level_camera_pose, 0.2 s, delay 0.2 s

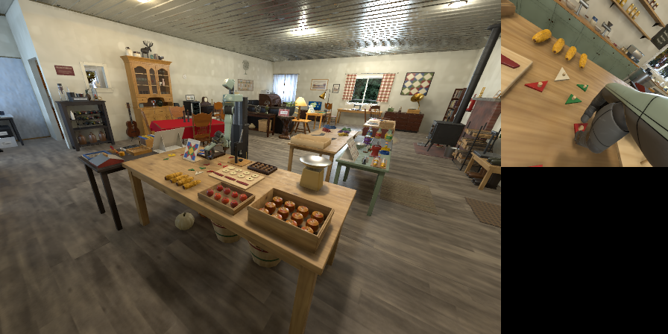R -403 677 1855, -1 100 0, -82 0 -58, 9, tips 19 36 148, 21 76 150, 8 52 90, -13 48 80. Base. Camera 756, 1 38 92, 100 -3 0
R399669714499600500418500442009t500500500i500500500m500500500r500500500 B500500500

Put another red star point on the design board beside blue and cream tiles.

R403669692499600500406499467010
